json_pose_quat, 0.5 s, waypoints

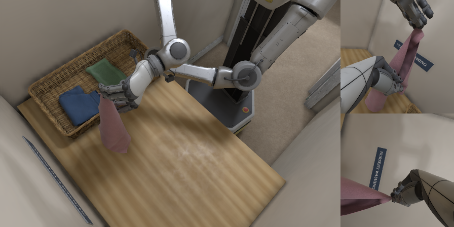R 851 112 441, 72 -59 -36, 68 69 22, 0, tips 18 47 135, 27 55 136, 6 51 135, -11 52 132. L 836 57 272, 80 -37 -47, -42 -91 1, 0, tips 17 -40 136, 26 -53 135, 6 -52 136, -11 -51 131. Base. Camera 967 524 1089, -31 -34 -89, -80 59 6
{"right": {"position": [0.851, 0.112, 0.441], "rotation": [0.551, 0.370, 0.738, -0.127], "gripper": 0.000, "thumb": [0.018, 0.047, 0.135], "index": [0.027, 0.055, 0.136], "middle": [0.006, 0.051, 0.135], "ring": [-0.011, 0.052, 0.132]}, "left": {"position": [0.836, 0.057, 0.272], "rotation": [0.112, 0.838, -0.181, 0.502], "gripper": 0.000, "thumb": [0.017, -0.040, 0.136], "index": [0.026, -0.053, 0.135], "middle": [0.006, -0.052, 0.136], "ring": [-0.011, -0.051, 0.131]}, "base": [0.000, 0.000, 0.000]}

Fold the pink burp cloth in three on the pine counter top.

{"right": {"rotation": [0.538, 0.367, 0.748, -0.127], "thumb": [0.020, 0.064, 0.128], "index": [0.023, 0.043, 0.131], "middle": [0.006, 0.046, 0.132], "ring": [-0.011, 0.052, 0.131]}, "left": {"thumb": [0.020, -0.063, 0.127], "index": [0.022, -0.042, 0.131], "middle": [0.006, -0.046, 0.132], "ring": [-0.011, -0.052, 0.131]}}
